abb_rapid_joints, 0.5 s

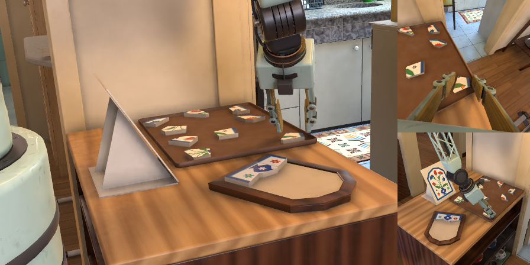R joints -41 60 101 146 18 19, 723 678 52, 30 49 -81, 85 -52 0, 57. Torso joints 180. Camera 151 -516 439, 26 92 -29, 95 -29 -7
MoveAbsJ [-40.8,59.7,101.2,145.5,18.1,18.5], vmax, fine, tool0;
g_MoveTo 56.7;
Set_torso [179.9];

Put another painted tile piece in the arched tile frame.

MoveAbsJ [-40.8,60.6,101.0,146.9,18.7,17.1], vmax, fine, tool0;
